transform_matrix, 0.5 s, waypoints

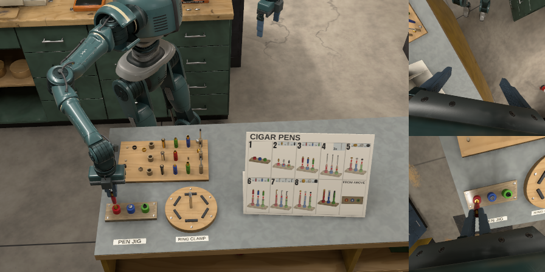R 370 -647 124, 0 -1 -100, 78 62 0, 9. L 479 149 375, 0 0 -100, 0 100 0, 110. Base. Camera 1190 -1234 1441, -40 54 -74, 81 58 -1
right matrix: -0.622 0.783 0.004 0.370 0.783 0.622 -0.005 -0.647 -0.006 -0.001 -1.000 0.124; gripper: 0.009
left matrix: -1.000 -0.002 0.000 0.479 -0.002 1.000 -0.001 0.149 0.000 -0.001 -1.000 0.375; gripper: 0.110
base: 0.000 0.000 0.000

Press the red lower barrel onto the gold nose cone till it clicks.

right matrix: -0.622 0.783 0.004 0.370 0.783 0.622 -0.005 -0.646 -0.007 0.000 -1.000 0.110; gripper: 0.000
left matrix: -1.000 -0.001 0.000 0.479 -0.001 1.000 -0.001 0.149 0.000 -0.001 -1.000 0.375
